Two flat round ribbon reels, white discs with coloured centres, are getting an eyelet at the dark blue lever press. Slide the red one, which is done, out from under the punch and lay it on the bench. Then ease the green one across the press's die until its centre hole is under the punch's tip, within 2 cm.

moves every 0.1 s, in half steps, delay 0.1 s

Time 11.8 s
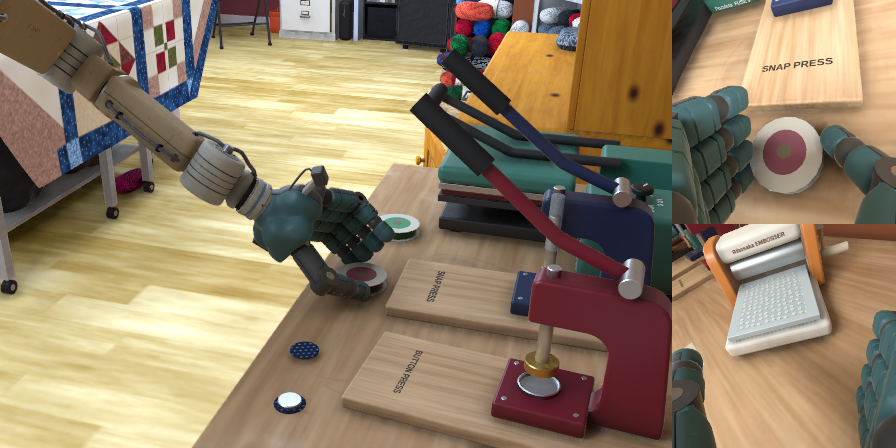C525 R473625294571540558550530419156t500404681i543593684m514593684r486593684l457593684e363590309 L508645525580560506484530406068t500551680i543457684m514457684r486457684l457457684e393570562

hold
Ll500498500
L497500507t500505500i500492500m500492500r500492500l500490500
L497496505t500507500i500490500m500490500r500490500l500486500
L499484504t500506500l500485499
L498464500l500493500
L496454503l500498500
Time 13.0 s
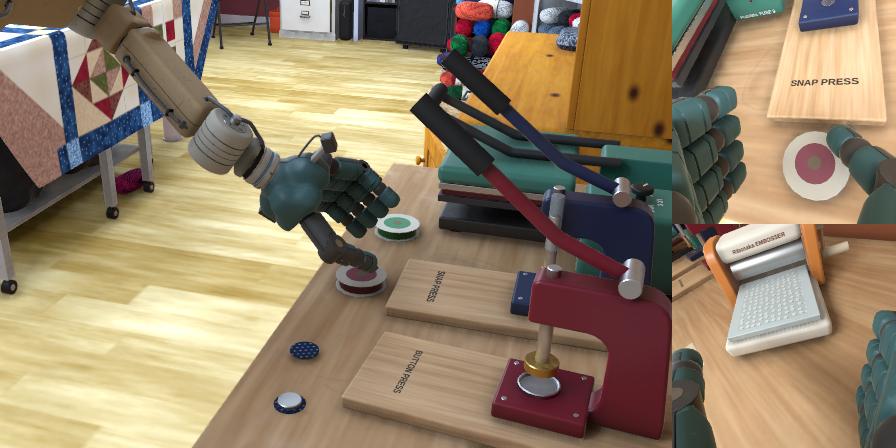C525 R473625294571540558550530419156t500404681i543593684m514593684r486593684l457593684e363590309 L512634534579560510491528405084t500556680i543446684m514446684r486446684l457446684e403550568

L534496584500480500500
L533498582500478498500
L534498584500478498500
L534496584500480500500
L533496580500480500500
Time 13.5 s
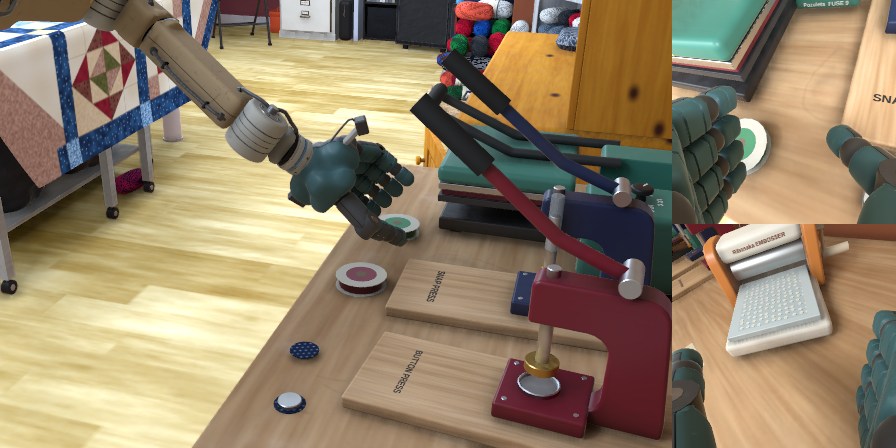C525 R473624294571540558550530419156t500404681i543593684m514593684r486593684l457593684e363590309 L522635557576560524509527404084t500556680i543446684m514446684r486446684l457446684e409547568

L530496572500482500500
L521496555500486500500
L511494533502492498500
L504494514502496498500
L499496504
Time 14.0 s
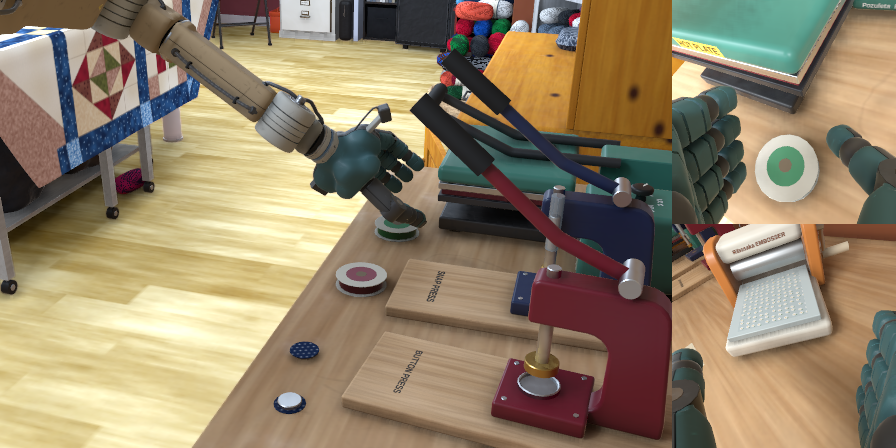C525 R473624294571540558550530419156t500404681i543593684m514593684r486593684l457593684e363590309 L528635572573560533521526406084t500556680i543446684m514446684r486446684l457446684e412550566

L496496501
hold
hold
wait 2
L494492499
L493490497
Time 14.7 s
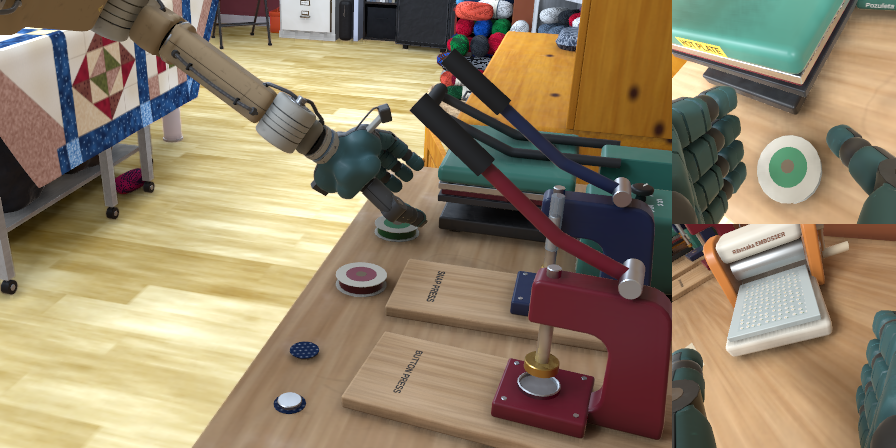C525 R473624294571540558550530419156t500404681i543593684m514593684r486593684l457593684e363590309 L528635572573560533521526406084t500556680i543446684m514446684r486446684l457446684e412551566

hold
hold
hold
L492498503
L491502506
L487508506
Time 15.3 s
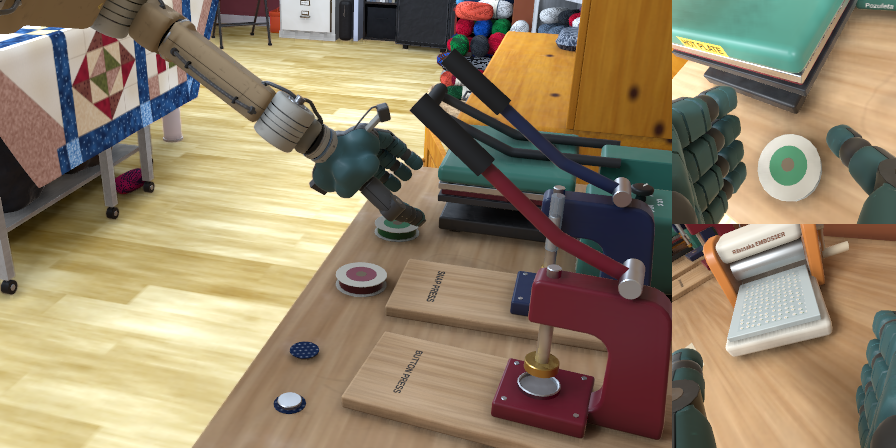C525 R473624294571540558550530419156t500404681i543593684m514593684r486593684l457593684e363590309 L528634572573560533521527406084t500556680i543446684m514446684r486446684l457446684e412549566

L487516506
L489522506
L494524503
L496522499
L496518499t500497500i500503500m500503500r500503500l500503500
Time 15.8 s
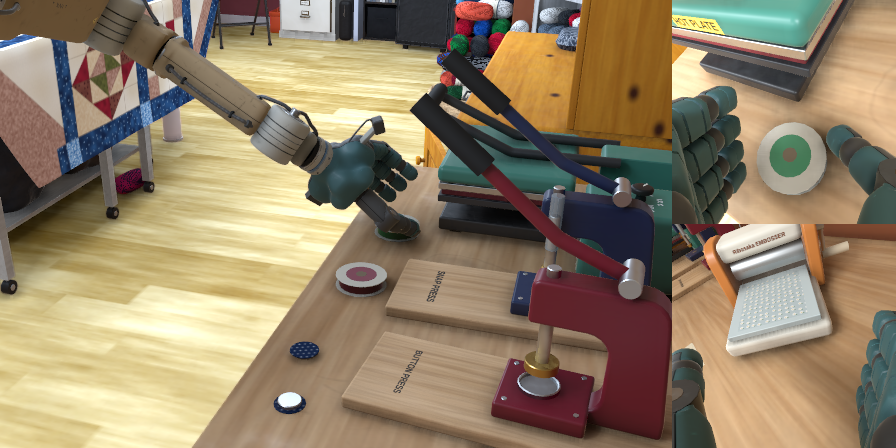C525 R473624294571540558550530419156t500404681i543593684m514593684r486593684l457593684e363590309 L526641574573560533521526406084t500556680i543446684m514446684r486446684l457446684e409556565

L496512499t500491500i500508500m500508500r500508500l500508500
L498504498t500488500i500512500m500512500r500512500l500512500
Lt500488500i500512500m500512500r500512500l500512500
Lt500488500i500512500m500512500r500512500l500512500
Lt500499500i500500499m500500499r500500499l500500499
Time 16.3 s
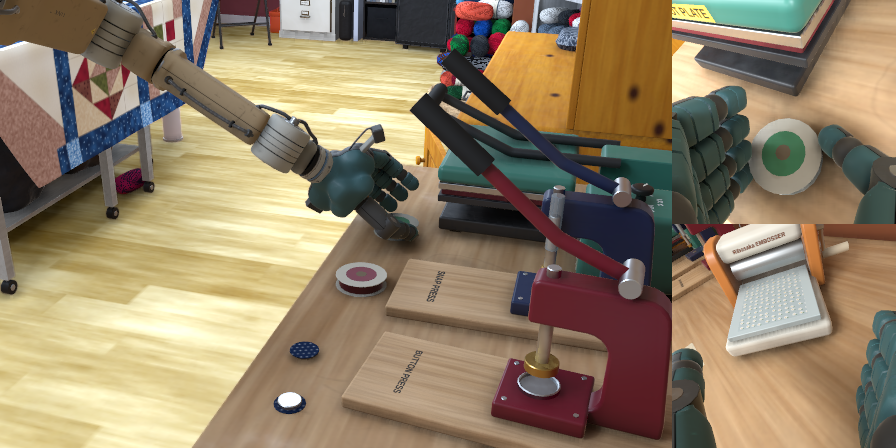C525 R473624294571540558550530419156t500404681i543593684m514593684r486593684l457593684e363590309 L526643574573560534521527406065t500547680i543456684m514456684r486456684l457456684e408561564

Lt500496499i500500499m500500499r500500499l500500499
Lt500492499i500501499m500501499r500501499l500501499
Lt500490498i500504499m500504499r500504499l500504499
hold
L496496501t500490499i500506500m500506500r500506500l500506500
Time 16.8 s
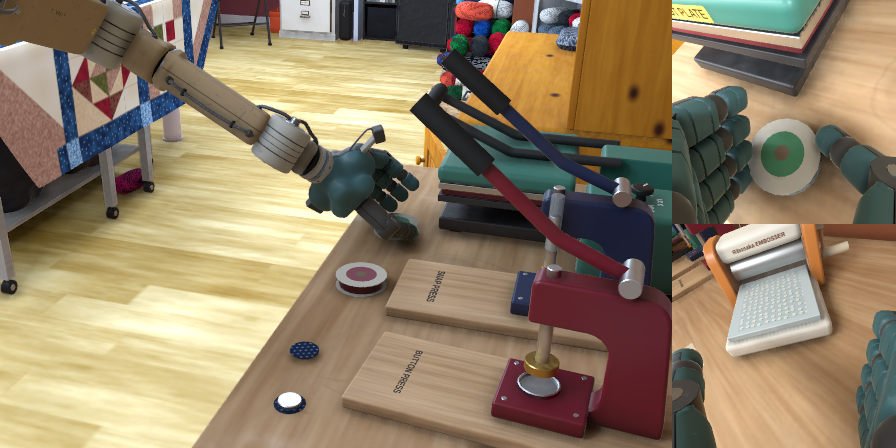C525 R473624294571540558550530419156t500404681i543593684m514593684r486593684l457593684e363590309 L526643573573560534521527406063t500545680i543456683m514456683r486456683l457456683e408561564

L496490499
L497478494
L500464486
L509458468500502500500
L516458449500508500500
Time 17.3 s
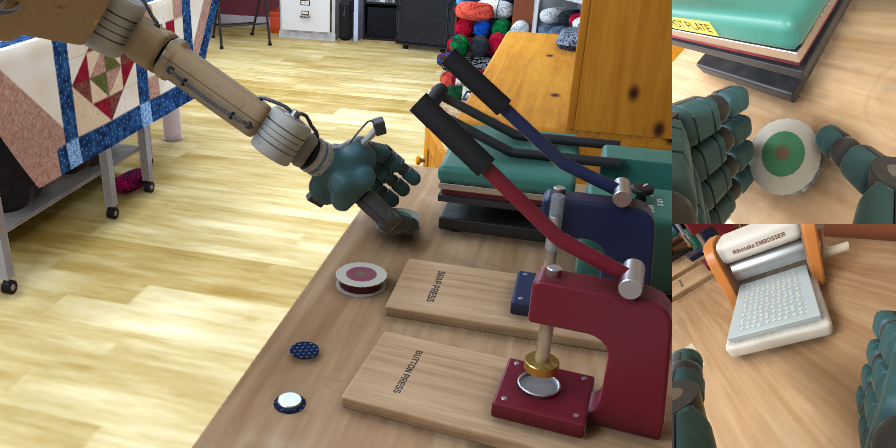C525 R473624294571540558550530419156t500404681i543593684m514593684r486593684l457593684e363590309 L527639571573560533521527406062t500545680i543457684m514457684r486457684l457457684e409557565

L525468425500516500500
L528478410502522500500
L524488419502520500500
L527486425500522498500
L538486419502526500500t500491499i500509499m500509499r500509499l500509499
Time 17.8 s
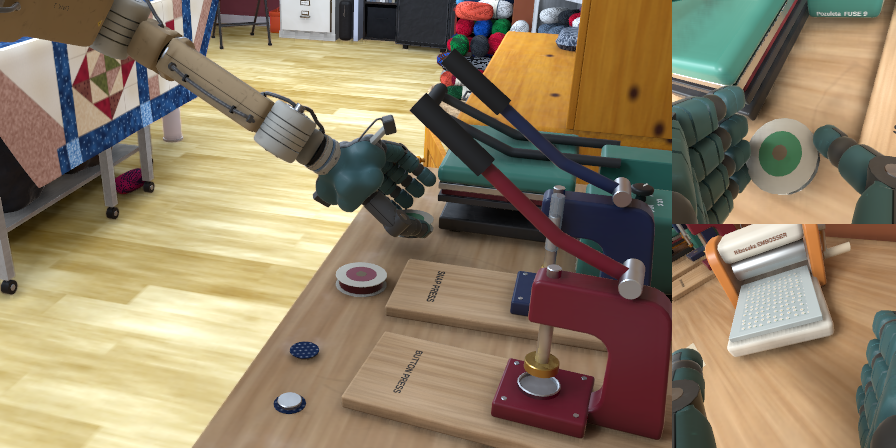C525 R473624295571540559550530419156t500404681i543593684m514593684r486593684l457593684e364590309 L531635555576560525511527404062t500542680i543454684m514454684r486454684l457454684e412557564

L527496439505518503500t500491498l500507499
R498496502 L514494447502518502500l500505499
L507490452500518500500
R490494504 L507490452500516500500
L516492445500516500500
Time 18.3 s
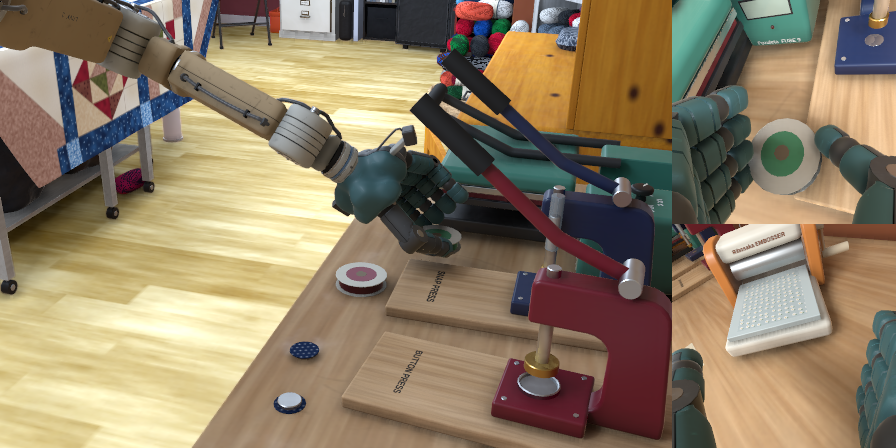C525 R473624294571540558550530419156t500404681i543593684m514593684r486593684l457593684e363590309 L539634537579560512493528404062t500544680i543457684m514457684r486457684l457457684e416564561

L527492425500520500500
L533492412502522500500
L536492421502518498500
R496496501 L535494442500514498500
L526496470500508500500
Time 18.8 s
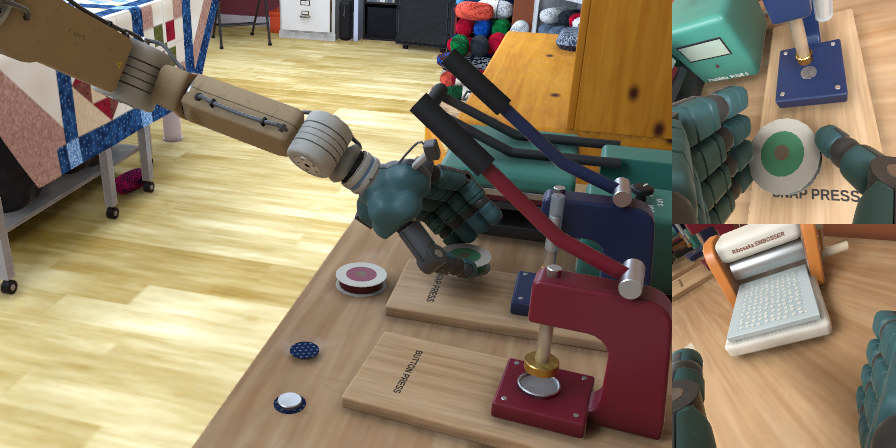C525 R473625294571540558550530419156t500404681i543593684m514593684r486593684l457593684e363590309 L548633517580560499477529407062t500544680i543457684m514457684r486457684l457457684e421576553

L512496488
R496496501 L502496498
hold
hold
L500496500
L506498497
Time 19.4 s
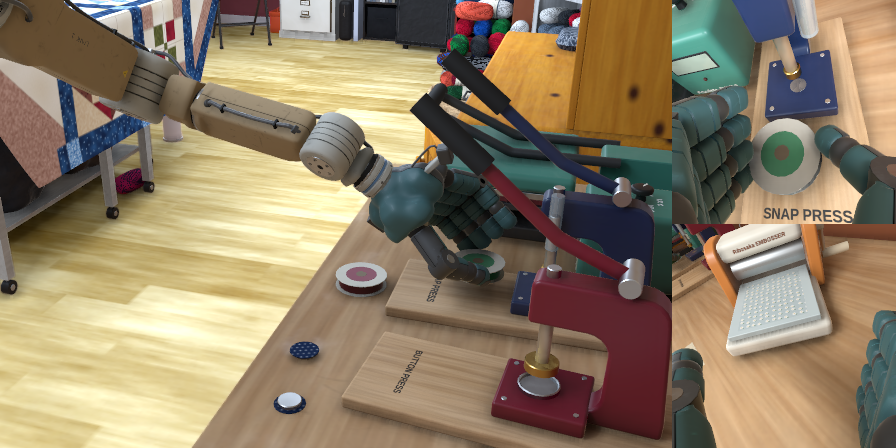C525 R473624294571540558550530419156t500404681i543593684m514593684r486593684l457593684e363590309 L551633514580560496474529408062t500544680i543457684m514457684r486457684l457457684e424580550

L515498494
L525500492
L533498489
L535498488
L536496486
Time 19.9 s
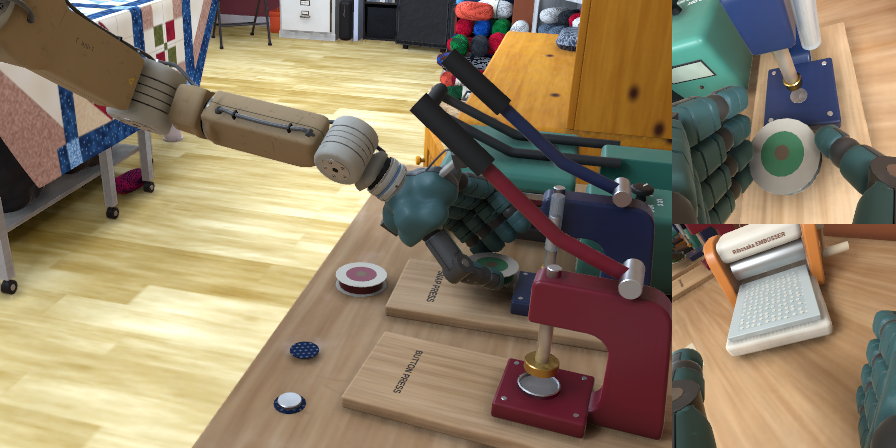C525 R473624294571540558550530419156t500404681i543593684m514593684r486593684l457593684e363590309 L557634513580560496474529408062t500544680i543457684m514457684r486457684l457457684e428583545

L536496486
L536496486
L535494488
L531494489
L525494490
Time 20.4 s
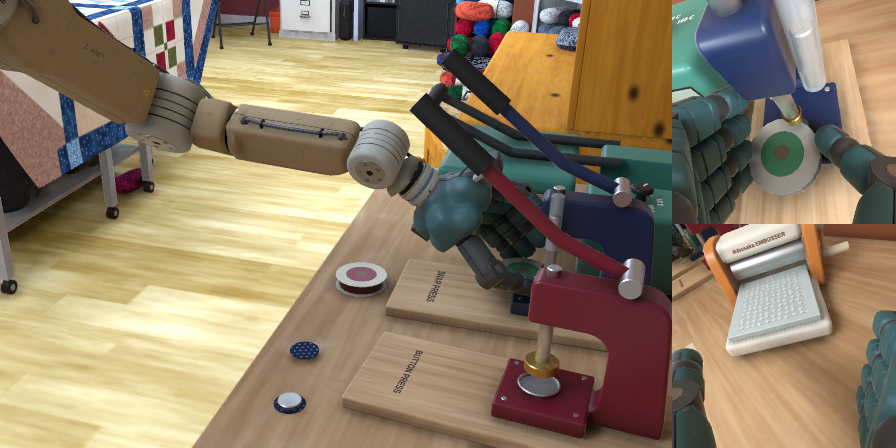C525 R473625294571540558550530419156t500404681i543593684m514593684r486593684l457593684e362590309 L568635509580560496474528408062t500544680i543457684m514457684r486457684l457457684e437587536

L521494493
L517494493
L509496494
L504494497
hold
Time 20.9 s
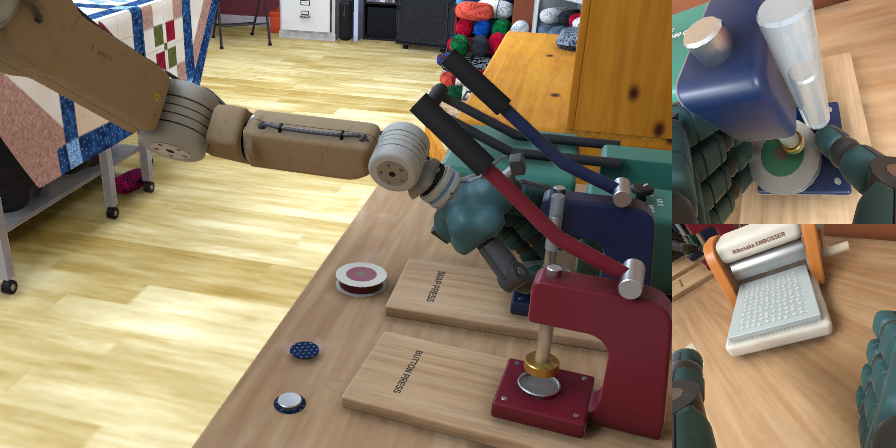C525 R473625294571540558550530419156t500404681i543593684m514593684r486593684l457593684e362590309 L574635507580560496474528408062t500544680i543457684m514457684r486457684l457457684e442588531

hold
hold
Lt500495500i500503500m500503500r500503500l500502500
Lt500499500i500499500m500499500r500499500l500499500
Lt500501500
Lt500502500i500498500m500498500r500498500l500498500
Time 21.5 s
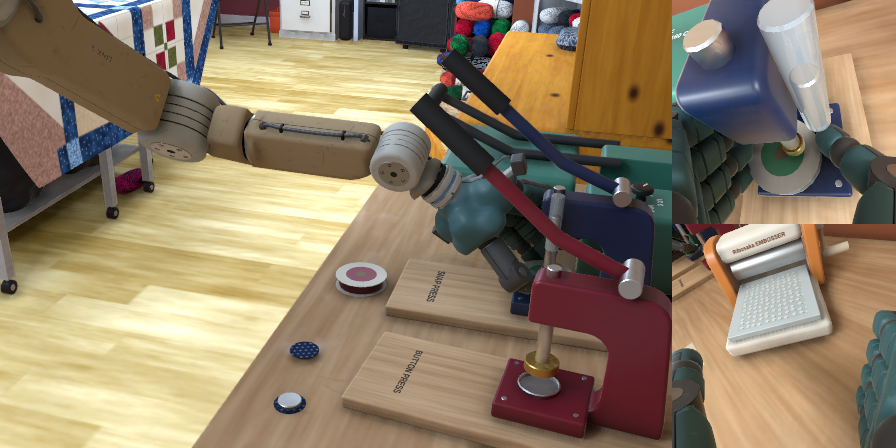C525 R473625294571540558550530419156t500404681i543593684m514593684r486593684l457593684e362590309 L574635507580560496474528408064t500545680i543456684m514456684r486456684l457456684e442588531

L495494497t500501500i500499500m500499500r500499500l500499500
L495494493498498498500t500501500i500499500m500499500r500499500l500499500
L494492491491498497500t500507500i500494500m500494500r500494500l500493500
L494488489485498496500t500508500i500495500m500495500r500495500
L494486491483498497500t500508500
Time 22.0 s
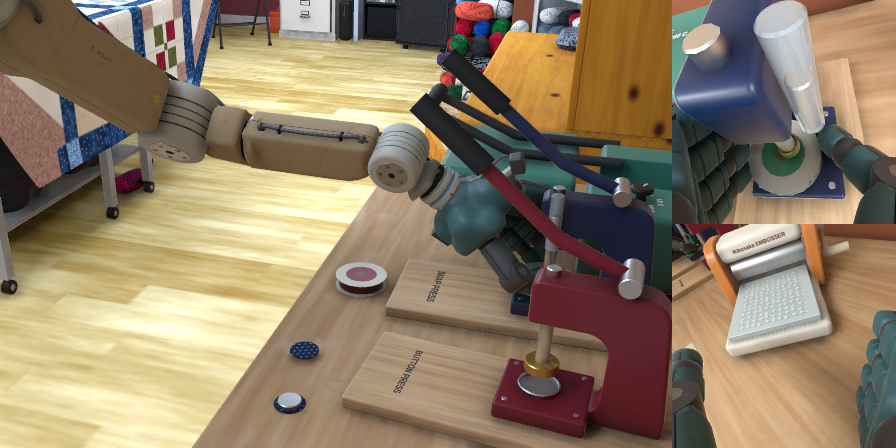C525 R473625294571540558550530419156t500404681i543593684m514593684r486593684l457593684e362590309 L574634506580559495475525406070t500549680i543452684m514452684r486452684l457452684e441588531

L494486491485498496500t500504500l500498499
L497488492489498498500l500500499
L497490494
L497494496498500498500
hold
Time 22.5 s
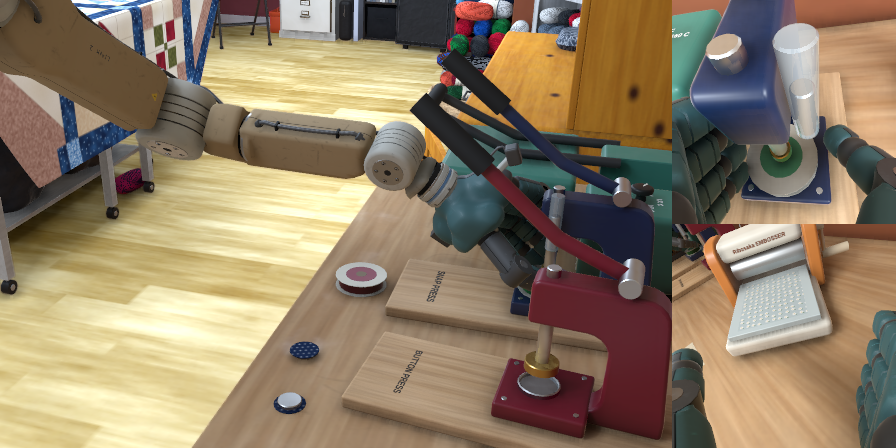C525 R473625294571540558550530419156t500404681i543593684m514593684r486593684l457593684e362590309 L574632504582557490478516404078t500553680i543450684m514450684r486450684l457450684e440588532

hold
L492494501
L486494504
L477496510
L464498516
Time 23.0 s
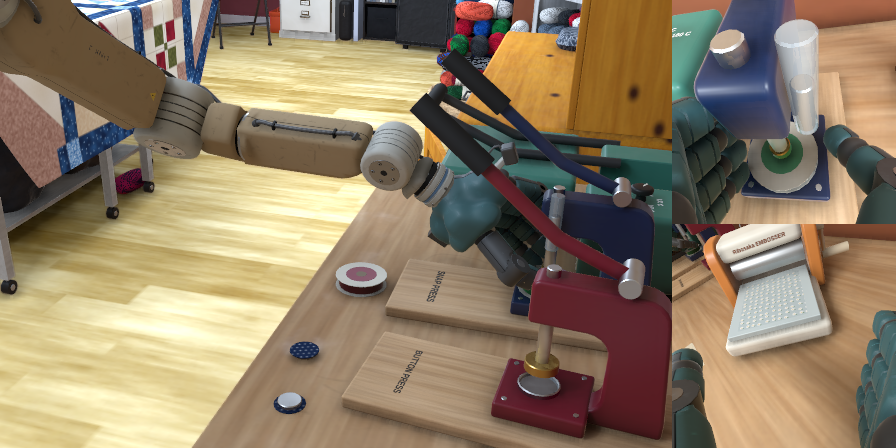C525 R473624294571540558550530419156t500404681i543593684m514593684r486593684l457593684e362590309 L572632504582556490478516404078t500553680i543450684m514450684r486450684l457450684e439587533

L449494522
L436490530
L423484539502502502500
L416478542506502501500
L416476544508502501500
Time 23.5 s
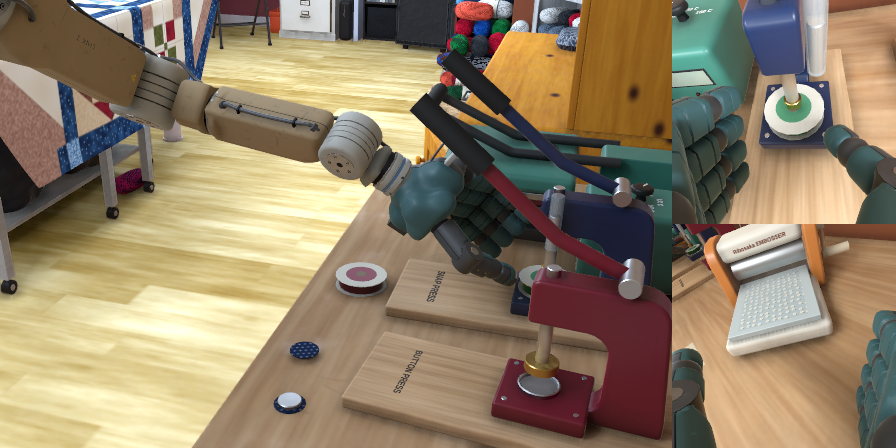C525 R473624294571540558550530419156t500404681i543593684m514593684r486593684l457593684e362590309 L557630512582557491477517404078t500553680i543450684m514450684r486450684l457450684e428581546

L423476539509502503500
L446480527
L470486515504502501500
L487492506
hold
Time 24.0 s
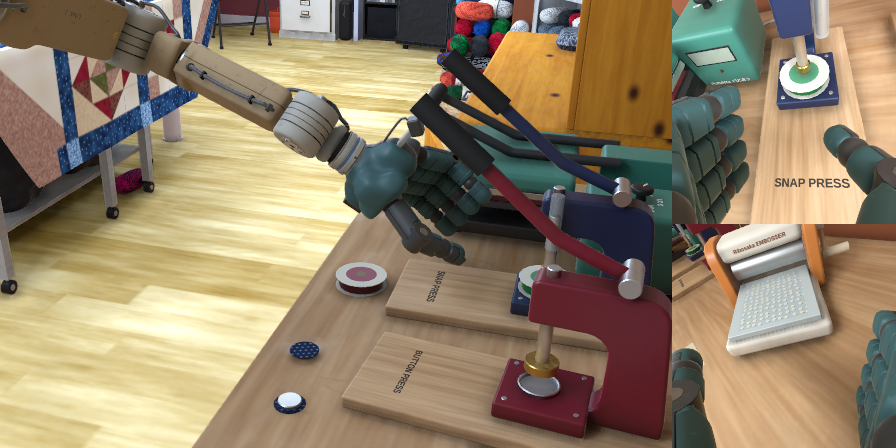C525 R473624294571540558550530419156t500404681i543593684m514593684r486593684l457593684e363590309 L542626520581558493476523406078t500553680i543450684m514450684r486450684l457450684e419563560

hold
hold
hold
hold
hold
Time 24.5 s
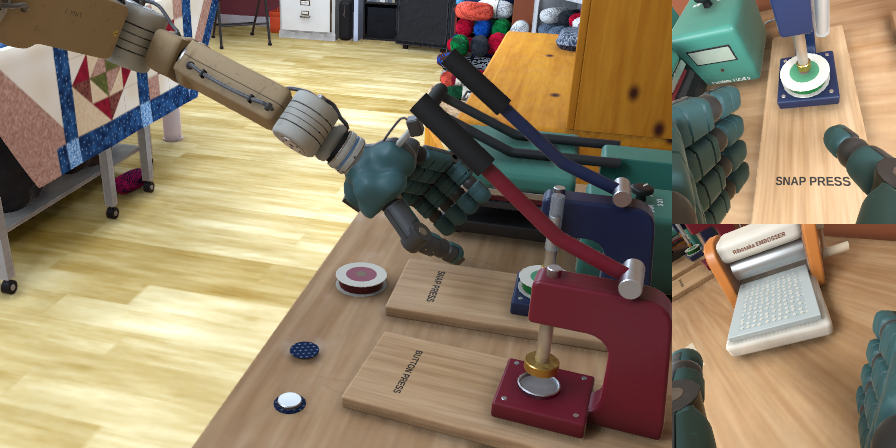C525 R473624294571540558550530419156t500404681i543593684m514593684r486593684l457593684e363590309 L542626520581559493476523406078t500553680i543450684m514450684r486450684l457450684e419562561

hold
hold
hold
hold
hold
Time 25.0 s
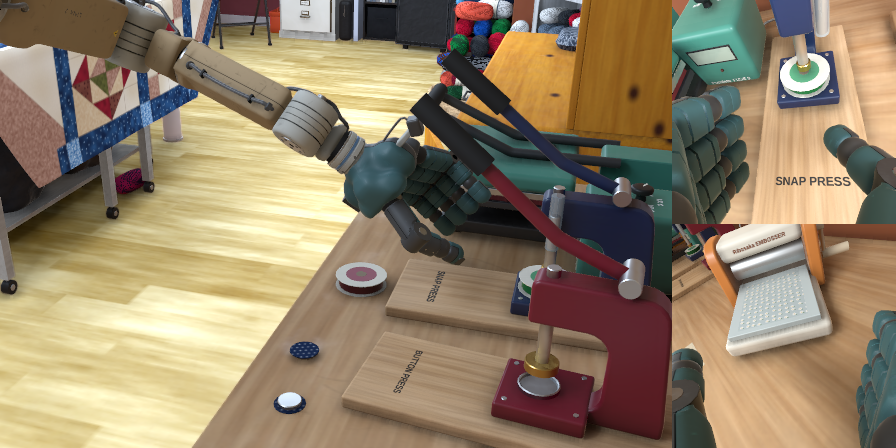C525 R473624294571540558550530419156t500404681i543593684m514593684r486593684l457593684e363590309 L542626520581559493476523406078t500553680i543450684m514450684r486450684l457450684e419562561

done
